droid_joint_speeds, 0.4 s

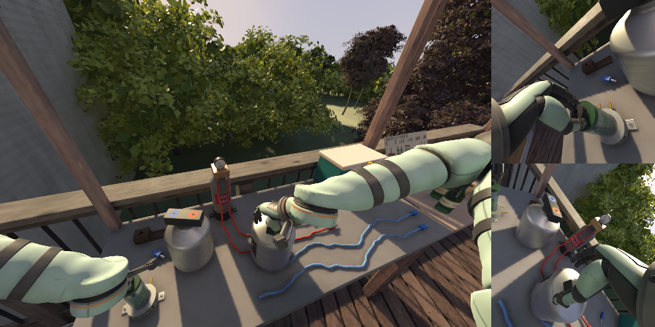R joints 103 75 -98 142 -143 67 -117, 379 -142 272, 0 0 -100, 93 36 0, 63, tips 12 1 104, 20 77 105, 5 77 106. L joints 101 61 -125 135 -164 92 -62, 384 248 150, 1 0 -100, -80 -61 -1, 21, tips 13 -21 104, 20 -56 105, 5 -55 105. Torso joints 314. Base. Camera 114 -19 666, 83 -19 -53, -21 -98 1

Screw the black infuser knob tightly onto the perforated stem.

[0.02, 0.00, 0.01, 0.00, 0.02, 0.01, -0.01, 0.22, 0.000, 0.000, 0.000, 0.000, 0.000, 0.000, 0.000, 0.000, 0.000, 0.59, -0.34, -0.77, 0.04, 0.01, -0.71, 0.58, 0.92, 0.000, 0.000, 0.000, 0.000, 0.000, 0.000, 0.000, 0.000, 0.000, -0.005, 0.000, 0.000, 0.000]
